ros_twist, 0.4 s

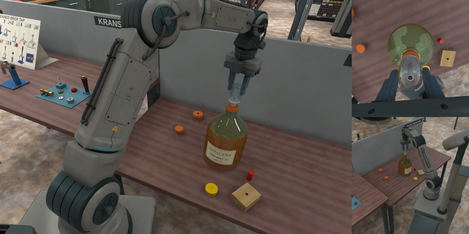R 493 -382 368, 0 1 -100, -66 -75 -1, 40. Camera -188 -193 741, 80 3 -60, 6 -100 3

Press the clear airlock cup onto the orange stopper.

twist: {linear: {x: 0.000, y: 0.000, z: -0.031}, angular: {x: 0.01, y: 0.02, z: 0.00}}
gripper: {position: 0.028}
